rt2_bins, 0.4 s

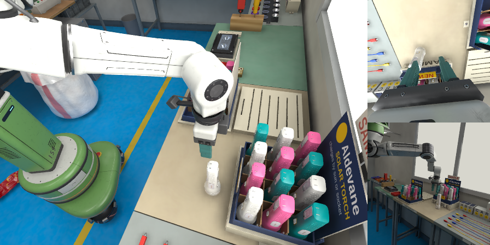R 821 -330 169, 0 0 -100, 33 94 0, 51. Base. Camera 786 -618 630, -5 63 -78, 99 -6 -11

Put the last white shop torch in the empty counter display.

0 130 92 128 128 128 128 117 128 128 128
